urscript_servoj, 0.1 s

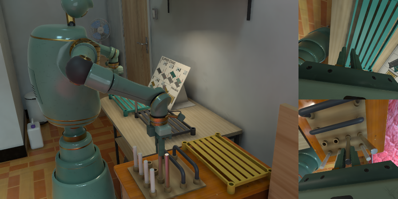R joints 85 114 -108 109 105 -73 20, 205 -591 149, -1 -1 -100, -8 -100 1, 15. L joints 78 67 -94 127 98 -92 -5, 356 280 155, 1 -1 -100, 100 -8 1, 14. Torso joints 344. Base. Camera -236 -1413 714, 41 84 -35, 89 -46 -5
servoj([1.4890, 1.9977, -1.8832, 1.8982, 1.8342, -1.2821, 0.3483]) # right
rq_move(221) # right
servoj([1.3553, 1.1682, -1.6397, 2.2206, 1.7118, -1.6098, -0.0786]) # left
rq_move(223) # left
set_torso([0.344])
set_base([0.000, 0.000, 0.0000])

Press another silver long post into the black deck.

servoj([1.4542, 2.0326, -1.7577, 1.9538, 1.9045, -1.3929, 0.3996]) # right
rq_move(255) # right
servoj([1.3549, 1.1685, -1.6396, 2.2197, 1.7117, -1.6089, -0.0802]) # left
set_base([0.000, 0.000, -0.0002])
